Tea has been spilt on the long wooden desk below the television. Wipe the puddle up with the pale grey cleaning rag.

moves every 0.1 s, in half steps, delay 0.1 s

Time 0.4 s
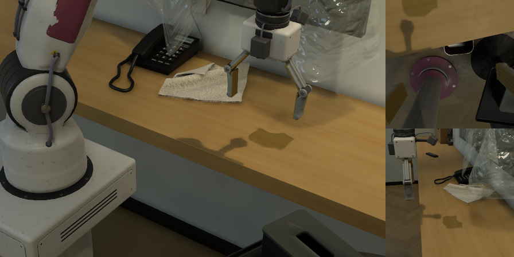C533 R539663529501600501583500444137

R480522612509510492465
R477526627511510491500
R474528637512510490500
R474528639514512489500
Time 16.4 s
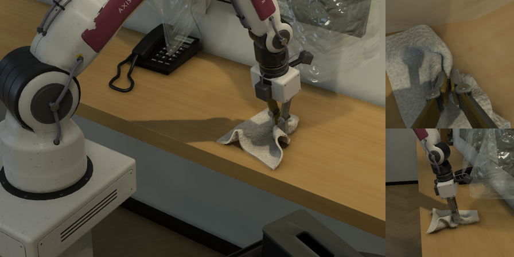C533 R555703570520597516567499425004

R469506484497500505500
R483506485
hold
hold
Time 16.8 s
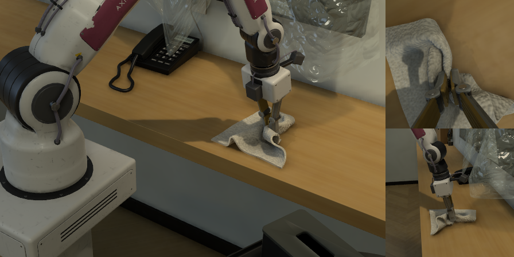C533 R550703569518597516567500425004

hold
R496484501
R492460506500500500500
R489428514502500499500
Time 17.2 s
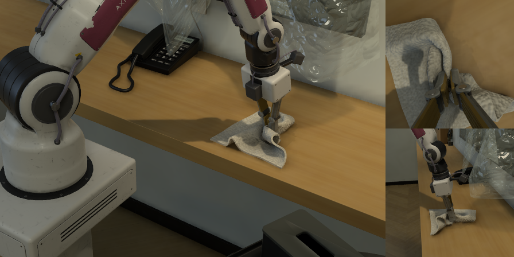C533 R550702568517597515567500425005

R485404525503500497500
R476390543503500497500
R465392562503500497500
R452412587503500497500
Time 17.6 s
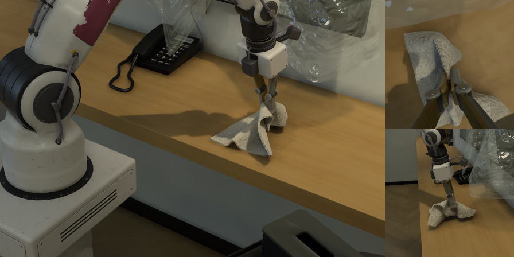C533 R547689572519597516567500425005

R444436605505500496500
R434464618505500496500
R430484624505500496500
R430496626505500496500
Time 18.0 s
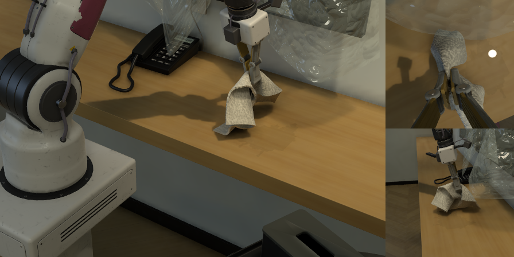C533 R539677587521596518566500425005

R430502626505500496500
R429512625505500496500
R432528622505500496500
R437556610505500496500
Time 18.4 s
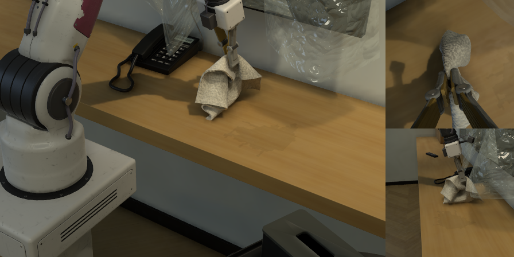C533 R527677608523595520566499425005

R447578597506500495500
R458592572
R470594552
R482582532
